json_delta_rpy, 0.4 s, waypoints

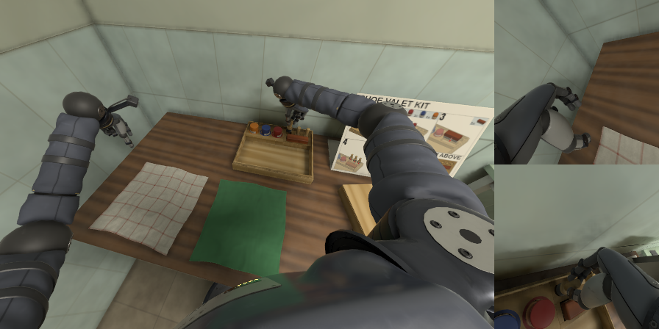R 625 -460 99, 0 0 -100, 16 -99 0, 9, tips 15 32 124, 24 55 126, 6 57 125, -10 43 56, -22 41 51. L 711 209 155, 1 0 -100, -98 -20 -1, 51, tips 15 -14 124, 24 -79 125, 7 -80 126, -10 -40 66, -21 -40 59. Base. Head -22 52. Camera 120 -29 582, 57 -23 -79, -38 -92 0

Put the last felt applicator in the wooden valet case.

{"right": {"position": {"x": -0.7, "y": -1.3, "z": -8.0}, "rotation": {"roll": -1.9, "pitch": 0.0, "yaw": 0.0}, "grip": 0.00, "thumb": {"thumb_x": 1.1, "thumb_y": 8.1, "thumb_z": -1.8}, "index": {"index_x": -1.4, "index_y": -4.3, "index_z": -1.5}, "middle": {"middle_x": -0.4, "middle_y": -3.4, "middle_z": -1.0}, "ring": {"ring_x": -0.1, "ring_y": 0.2, "ring_z": -0.3}, "little": {"little_x": 0.4, "little_y": 0.0, "little_z": 0.8}}, "left": {"position": {"x": 0.1, "y": 0.1, "z": 0.0}, "grip": 0.54, "thumb": {"thumb_x": 0.0, "thumb_y": -0.1, "thumb_z": 0.0}, "middle": {"middle_x": 0.0, "middle_y": -0.1, "middle_z": 0.0}, "little": {"little_x": 0.3, "little_y": 0.0, "little_z": 0.1}}, "head": {"pan": 0.8, "tilt": 0.0}}
